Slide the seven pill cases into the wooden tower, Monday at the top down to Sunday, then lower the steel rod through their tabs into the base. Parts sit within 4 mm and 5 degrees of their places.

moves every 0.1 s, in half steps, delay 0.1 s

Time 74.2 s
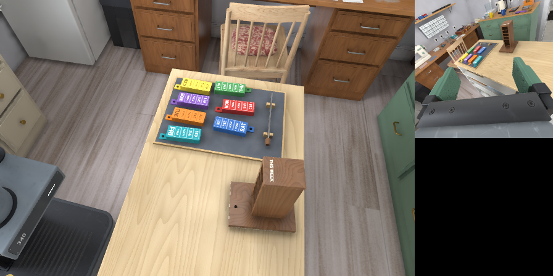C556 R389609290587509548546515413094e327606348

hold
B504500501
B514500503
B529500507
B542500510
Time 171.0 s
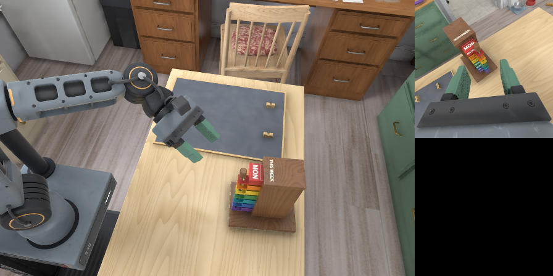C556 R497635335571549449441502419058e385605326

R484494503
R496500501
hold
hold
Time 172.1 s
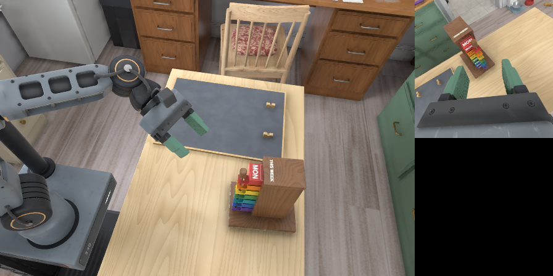C556 R493632336571549449441501419060e382605325

done
